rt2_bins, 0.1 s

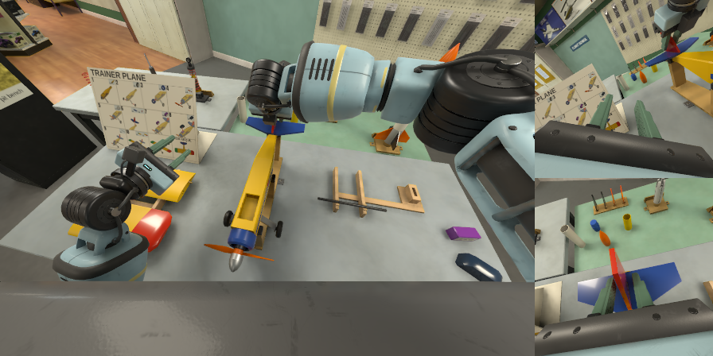R 673 -24 190, 63 -13 -77, -22 -98 -1, 29. L 519 231 205, 93 -31 -18, -35 -68 -64, 39. Base. Head 0 53. Camera 179 0 524, 60 0 -80, 0 -100 0

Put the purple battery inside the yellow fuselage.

0 127 128 129 128 128 128 188 128 128 128 128 128 128 165 128 128 128 128 128
